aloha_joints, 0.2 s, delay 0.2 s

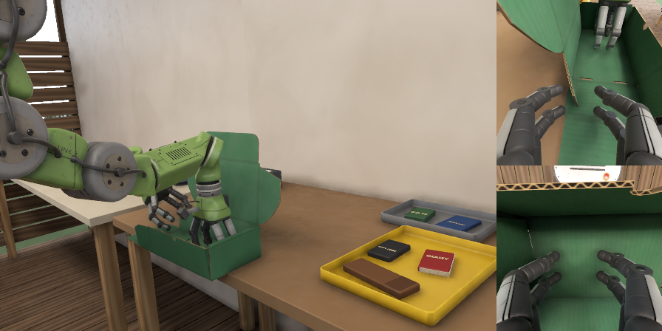R joints -20 -7 58 41 37 -113 -36, 493 -42 17, 1 0 -100, -6 100 0, 55, tips 18 -36 146, 18 35 146, -18 35 146, -18 -37 146. L joints 23 2 48 31 87 -117 23, 529 187 44, 12 -76 -64, -99 -15 -1, 46, tips 18 30 147, 18 -32 147, -18 -30 147, -18 31 147. Torso joints 747. Base. Camera -13 -784 406, 64 75 -20, 75 -66 -7
[0.403, 0.040, 0.839, 0.546, 1.526, -2.041, 0.405, 0.37, 0.018, 0.030, 0.147, 0.018, -0.032, 0.147, -0.018, -0.030, 0.147, -0.018, 0.031, 0.147, -0.356, -0.118, 1.016, 0.719, 0.649, -1.971, -0.627, 0.44, 0.018, -0.036, 0.146, 0.018, 0.035, 0.146, -0.018, 0.035, 0.146, -0.018, -0.037, 0.146, 0.747, 0.000, 0.000, 0.000]

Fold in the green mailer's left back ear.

[0.396, -0.226, 1.007, 0.683, 1.540, -2.069, 0.470, 0.37, 0.018, 0.031, 0.147, 0.018, -0.031, 0.147, -0.018, -0.031, 0.147, -0.018, 0.032, 0.146, -0.357, -0.101, 0.979, 0.706, 0.626, -1.937, -0.641, 0.46, 0.018, -0.037, 0.147, 0.018, 0.037, 0.148, -0.018, 0.038, 0.147, -0.018, -0.033, 0.147, 0.746, 0.000, 0.000, 0.000]
